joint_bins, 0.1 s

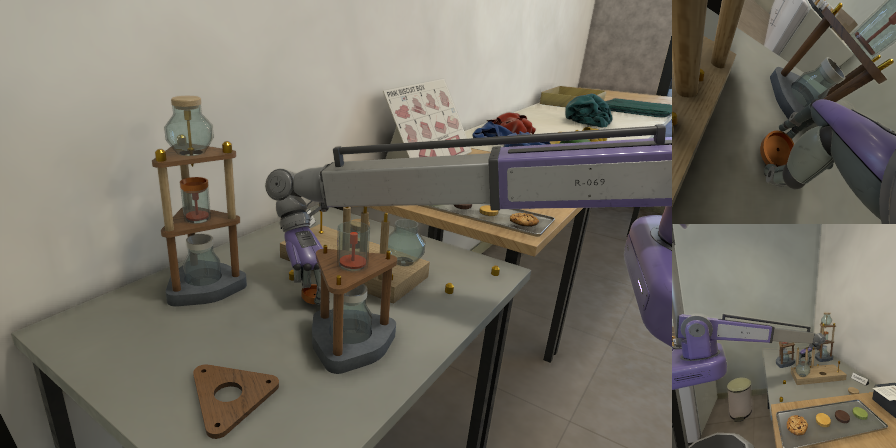R joints -1 80 301 25 -108 -137, 725 78 28, 0 0 -100, -76 64 0, 53, tips 16 14 122, 24 85 123, 6 79 123, -8 29 70, -16 30 61. Torso joints 602. Base. Camera 355 941 587, 32 -86 -40, -93 -36 2

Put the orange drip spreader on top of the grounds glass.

128 129 128 134 133 140 104 128 128 128 128 128 128 128 128 128 128 128 127 128 128 128 128 128 128 128
